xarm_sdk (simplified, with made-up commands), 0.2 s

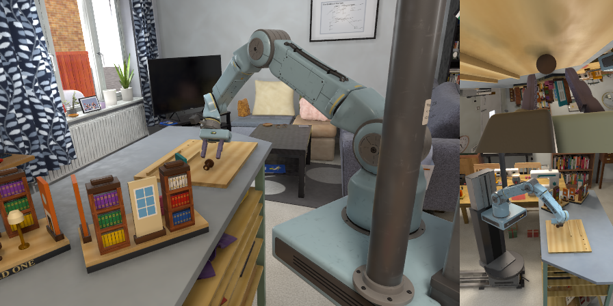R 614 140 57, -40 49 -77, -78 -63 0, 43. Camera -281 599 393, 80 -50 -32, -54 -84 -4
arm.set_servo_cartesian([614.0, 140.0, 57.5, 179.8, 39.3, -51.4])
arm.set_gripper_position(503)

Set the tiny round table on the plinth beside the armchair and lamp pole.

arm.set_servo_cartesian([610.6, 143.0, 40.4, 180.1, 39.5, -51.3])
